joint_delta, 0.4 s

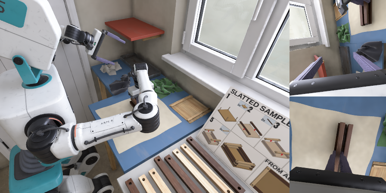R joints 95 19 -91 86 -85 91 -23, 483 -56 801, 0 0 -100, 100 0 0, 17. L joints 119 56 -80 133 -108 91 -14, 478 201 1047, 82 0 -57, -57 0 -82, 128. Torso joints 201. Base. Camera 147 -648 1452, 40 66 -63, 85 -52 -1

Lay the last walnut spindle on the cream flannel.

R495501497501496495501484 B500500500
